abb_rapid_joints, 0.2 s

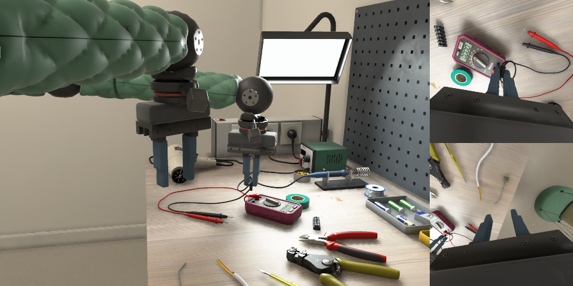R joints 95 29 -91 89 94 -91 120, 853 -53 195, 0 0 -100, -86 -51 0, 41. L joints 87 21 -91 50 89 -86 -89, 1056 197 83, 0 0 -100, -89 46 0, 9. Torso joints 611. Camera 810 -615 391, 18 95 -25, 98 -19 0
T_ROB_R: MoveAbsJ [95.0,28.7,-91.5,89.2,93.9,-90.6,119.9], vmax, fine, tool0;
T_ROB_R: g_MoveTo 40.8;
T_ROB_L: MoveAbsJ [87.3,21.1,-91.5,49.7,89.3,-86.1,-88.8], vmax, fine, tool0;
T_ROB_L: g_MoveTo 9.2;
Set_torso [610.9];

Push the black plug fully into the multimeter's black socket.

T_ROB_R: MoveAbsJ [95.0,28.7,-91.5,89.3,93.9,-90.6,120.0], vmax, fine, tool0;
T_ROB_L: MoveAbsJ [86.9,20.0,-91.1,48.4,88.7,-85.6,-82.0], vmax, fine, tool0;
T_ROB_L: g_MoveTo 0.0;
